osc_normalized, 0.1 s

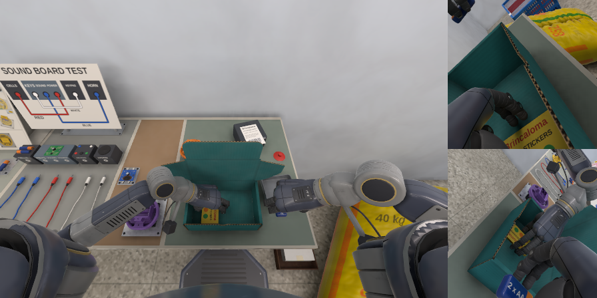R 251 -162 147, 18 1 -98, -3 100 0, 26, tips 15 26 124, 23 68 125, 6 67 125, -10 43 56, -22 42 51. L 283 45 20, 4 -1 -100, 0 100 -1, 69, tips 15 -5 125, 24 -88 126, 6 -89 126, -9 -40 65, -22 -40 57. Base. Head 0 54. Camera 105 -1 632, 59 0 -81, 0 -100 0

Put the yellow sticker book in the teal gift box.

[0.000, 0.000, 0.000, 0.000, 0.000, 0.000, 0.77, 0.000, 0.000, 0.000, 0.000, 0.000, 0.000, 0.000, 0.000, 0.000, 0.000, 0.000, 0.000, 0.000, 0.000, 0.000, 0.002, 0.002, 0.089, 0.000, 0.000, 0.000, -0.44, 0.000, 0.000, 0.000, 0.000, 0.000, 0.000, 0.000, 0.000, 0.000, 0.000, 0.000, 0.000, 0.000, 0.000, 0.000, 0.000, 0.000, 0.000, 0.000, 0.000]
